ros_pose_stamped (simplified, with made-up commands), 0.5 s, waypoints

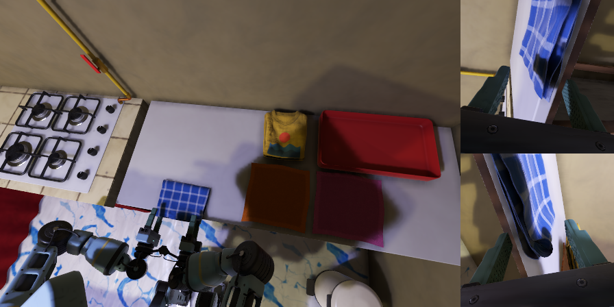R 461 -70 13, 98 2 -21, 21 -1 98, 65. L 462 100 11, 98 0 -21, -21 0 -98, 65. Base. Camera 453 -312 898, 33 16 -93, 16 -98 -11
right_pose: {position: {x: 0.4613, y: -0.0699, z: 0.0131}, orientation: {x: 0.548, y: 0.553, z: 0.453, w: 0.435}}
right_gripper: {position: 0.0647}
left_pose: {position: {x: 0.4623, y: 0.0996, z: 0.0113}, orientation: {x: -0.550, y: 0.550, z: -0.443, w: 0.446}}
left_gripper: {position: 0.0652}
base: {forward: 0.0000, left: 0.0000, turn_left: 0.000}

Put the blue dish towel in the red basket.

right_pose: {position: {x: 0.4616, y: -0.0703, z: 0.0155}, orientation: {x: 0.547, y: 0.553, z: 0.453, w: 0.435}}
right_gripper: {position: 0.0527}
left_pose: {position: {x: 0.4623, y: 0.0996, z: 0.0133}, orientation: {x: -0.550, y: 0.550, z: -0.443, w: 0.446}}
left_gripper: {position: 0.0532}
base: {forward: 0.0003, left: 0.0000, turn_left: 0.000}
